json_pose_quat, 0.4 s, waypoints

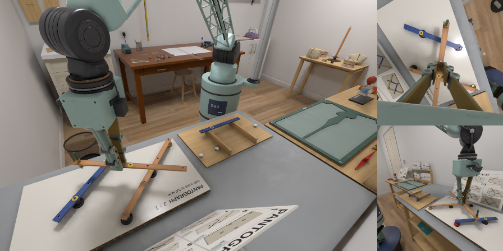R 916 -221 118, -2 1 -100, -98 -20 1, 17. Base. Camera 1213 64 512, -79 -19 -58, -26 97 3
{"arm": {"position": [0.916, -0.221, 0.118], "rotation": [0.001, 0.776, -0.631, -0.010], "gripper": 0.017}, "base": [0.000, 0.000, 0.000]}

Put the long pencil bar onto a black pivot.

{"arm": {"position": [1.005, -0.321, 0.109], "rotation": [0.001, 0.716, -0.698, 0.000], "gripper": 0.000}}
